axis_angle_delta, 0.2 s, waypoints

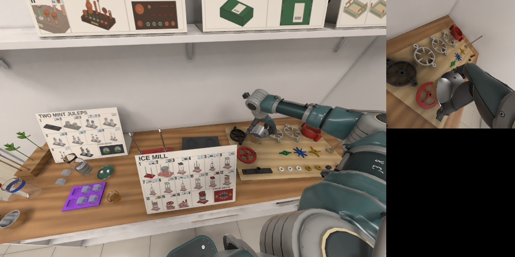R 420 -532 198, -7 14 -99, -18 -98 -12, 96, tips 16 -14 122, 21 105 125, 4 94 126, -12 92 121, -28 106 100. Base. Head -23 46. Camera 127 -38 706, 64 -27 -72, -39 -92 0

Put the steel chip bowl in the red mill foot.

position: 2.1 4.6 2.5; rotation: -0.01 0.00 1.00 8.9; gripper: 8.3; thumb: 0.0 3.4 0.5; index: -0.1 -1.4 0.3; middle: 0.1 -1.0 -0.1; ring: 0.0 0.0 0.0; little: 0.0 0.0 0.0
base: 0.0 0.0 0.0
head: 0.2 0.0
